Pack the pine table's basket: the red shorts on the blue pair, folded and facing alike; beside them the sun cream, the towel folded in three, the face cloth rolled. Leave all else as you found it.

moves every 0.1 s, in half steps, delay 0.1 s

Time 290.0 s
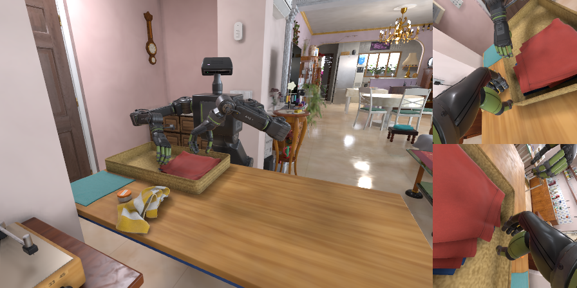C518 R434602498478595476572499431038t515520625i521573625m504573625r487574622l473576609e381563585 L486577467498600492596499471029t515475624i521431625m504432626r487431622l473429609e572559485

R506522508496474504500
R506520508496476504500
R504512506496484504500
hold
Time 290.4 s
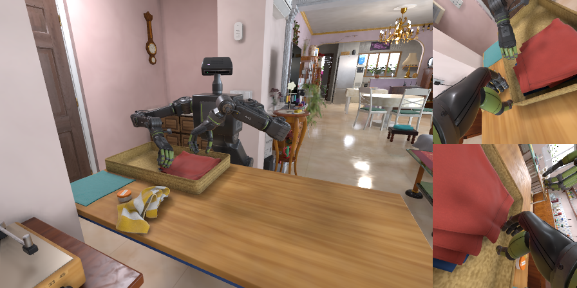C518 R436606499480593469584500445038t515520625i521573625m504573625r487574622l473576609e381565587 L486577467498600492596499471029t515475624i521431625m504432626r487431622l473429609e572559485

hold
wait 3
R502496500
R504494500
hold
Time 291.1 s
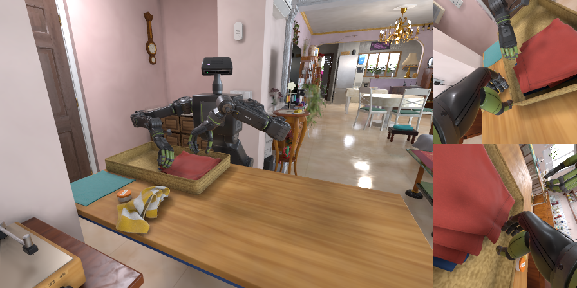C518 R436607499480593468584500446038t515520625i521573625m504573625r487574622l473576609e381565587 L486577467498600492596499471029t515475624i521431625m504432626r487431622l473429609e572559485

hold
hold
R500500502
R500506502
R500510502
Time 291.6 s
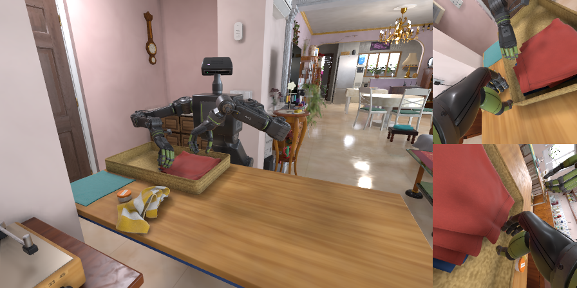C518 R436606499480593468584500446038t515520625i521573625m504573625r487574622l473576609e381565586 L486577467498600492596499471029t515475624i521431625m504432626r487431622l473429609e572559485

R500510502
R500510504
R500510504
R500508502
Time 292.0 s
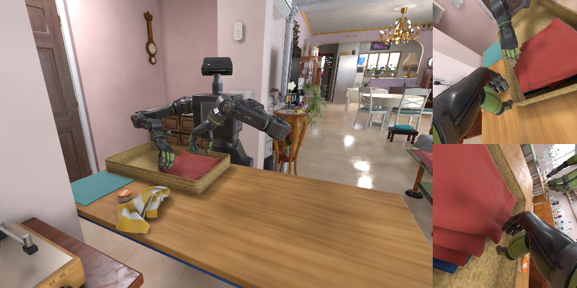C518 R436609499480593468584500446038t515520625i521573625m504573625r487574622l473576609e381567587 L486577467498600492596499471029t515475624i521431625m504432626r487431622l473429609e572559485

R500508502
R502510502
R500510504
R500508504
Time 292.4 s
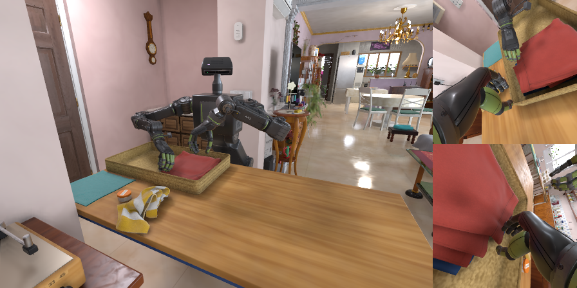C518 R436612499480593468584500446038t515520625i521573625m504573625r487574622l473576609e381568587 L486577467498600492596499471029t515475624i521431625m504432626r487431622l473429609e572559485

R500508502
R500510502
R500510502
R500510504
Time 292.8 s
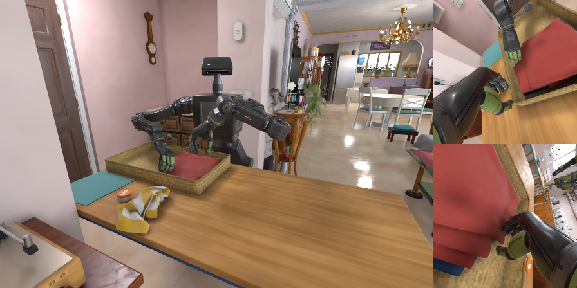C518 R436614499480593468584500446038t515520625i521573625m504573625r487574622l473576609e382569588 L486577467498600492596499471029t515475624i521431625m504432626r487431622l473429609e572559485

R500498502i500500501
hold
hold
Ri500501500
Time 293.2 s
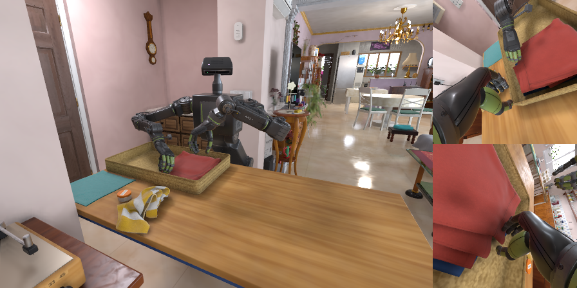C518 R436614499480593468584500446038t515520624i521573626m504573625r487574622l473576609e382569588 L486577467498600492596499471029t515475624i521431625m504432626r487431622l473429609e572559485

hold
Ri501501500
Rt500506500i500495500m500495500r500495500l500495500
R502498500
R506498498i500495500m500495500r500495500l500495500
R506500498t500505500i500494500m500495500r500495500l500495500
R506500498t500504500i500494500m500495500r500495500l500495500
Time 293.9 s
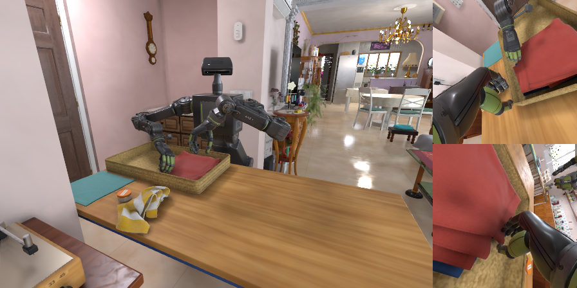C518 R437614499480593468584500446028t515526624i521569626m504569625r487569622l473571609e382569587 L486577467498600492596499471029t515475624i521431625m504432626r487431622l473429609e572559485

R506500498t500505500i500494500m500495500r500495500l500495500
R506500498t500505500i500494500m500495500r500495500l500495500
R506500498t500505500i500494500m500495500r500495500l500495500
R504500498t500505500i500494500m500495500r500495500l500495500
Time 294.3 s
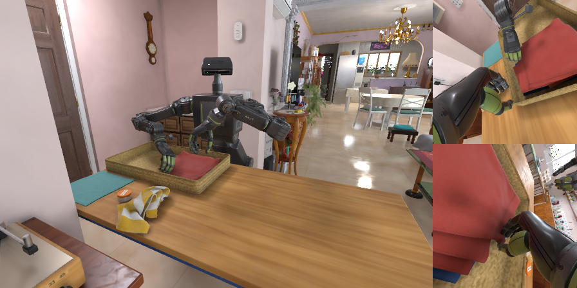C518 R438614498480593468584500446017t515530625i521563626m504563625r487563622l473565609e382569586 L486577467498600492596499471029t515475624i521431625m504432626r487431622l473429609e572559485

R504500498t500505500i500493500m500495500r500495500l500495500
R506500498t500506500i500493500m500495500r500495500l500495500
R506500498t500506499i500492499m500495500r500495500l500495500
R504500500t500507499i500492498m500495500r500494500l500495500
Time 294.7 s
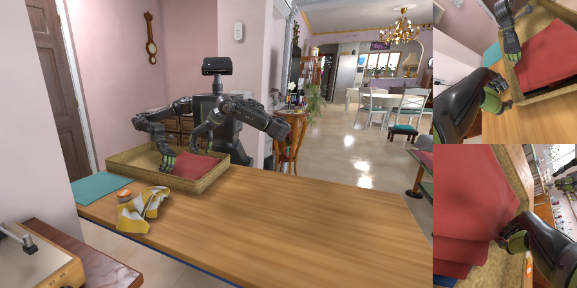C518 R439614497480593468584500446007t515535625i521556626m504556625r487557622l472558609e383570584 L486577467498600492596499471029t515475624i521431625m504432626r487431622l473429609e572559485

R502500500t500507499i500493498m500495500r500494500l500495500
R502500502t500502499i500497499m500494499r500494500l500494500
Rm500494499r500495500
Rt501512496i500493497m500497498
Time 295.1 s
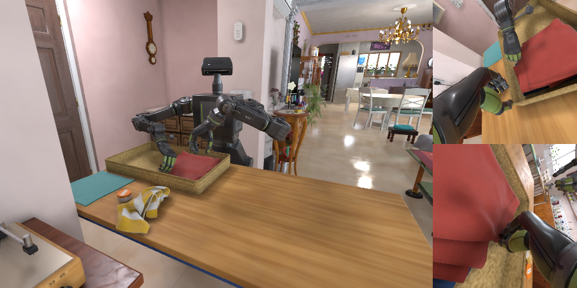C518 R440614497480593468584500446000t514536625i521552626m504551626r487550622l472552610e383570584 L486577467498600492596499471029t515475624i521431625m504432626r487431622l473429609e572559485

Rt503525491i499487495m501496497
Rt504535485i498482492m501494495
Rt504535484i498481492m501492496
hold
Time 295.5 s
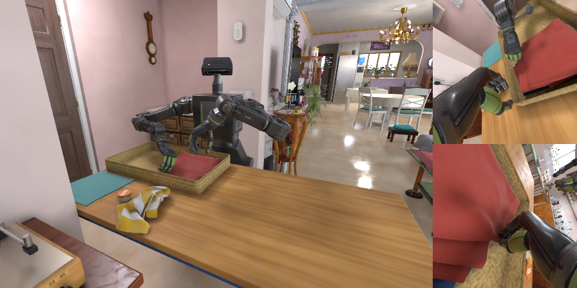C518 R440614497480593468584500446000t515538625i522552626m504551625r487547622l472549609e383570584 L486577467498600492596499471029t515475624i521431625m504432626r487431622l473429609e572559485

hold
Ri499480491m500491495
Rt506533484
R500494500
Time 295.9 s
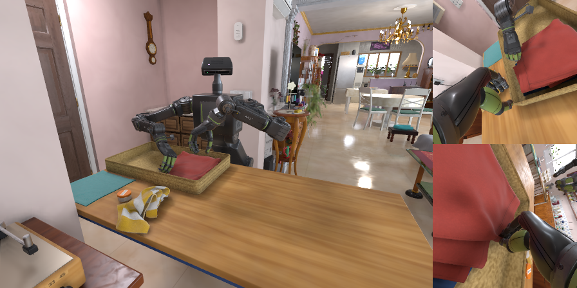C518 R440614497480593468584500446000t513539625i520552626m503550625r487547622l472549609e383570584 L486577467498600492596499471029t515475624i521431625m504432626r487431622l473429609e572559485

R502488498t506534484
R502482498500498500500
R502480498
R502480498i499479491
